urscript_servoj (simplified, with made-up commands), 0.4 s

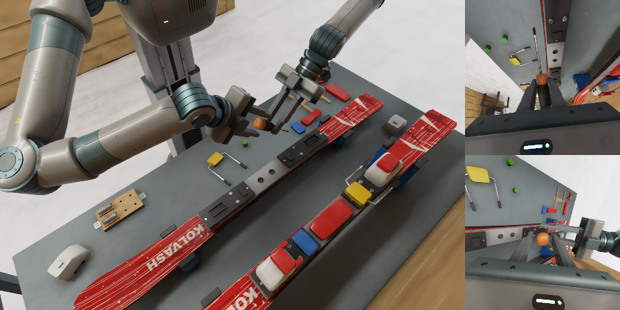R joints 59 44 -68 124 84 -58 71, 488 -19 267, 0 71 -71, 0 71 71, 50. L joints 76 44 -95 122 85 -42 -17, 488 25 226, -1 -66 -75, 100 0 0, 29. Torso joints 892. Base. Camera 833 -361 801, -48 33 -81, 62 78 -4
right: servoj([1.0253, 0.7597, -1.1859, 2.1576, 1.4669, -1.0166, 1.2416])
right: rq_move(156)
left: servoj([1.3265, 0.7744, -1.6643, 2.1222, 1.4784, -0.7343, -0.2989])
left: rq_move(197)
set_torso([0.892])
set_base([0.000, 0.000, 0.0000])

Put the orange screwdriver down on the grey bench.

right: servoj([1.0869, 0.8964, -1.1260, 2.1923, 1.6307, -1.0997, 1.1591])
left: servoj([1.3269, 0.7742, -1.6642, 2.1225, 1.4781, -0.7347, -0.2981])
left: rq_move(217)
set_base([0.000, 0.000, 0.0002])
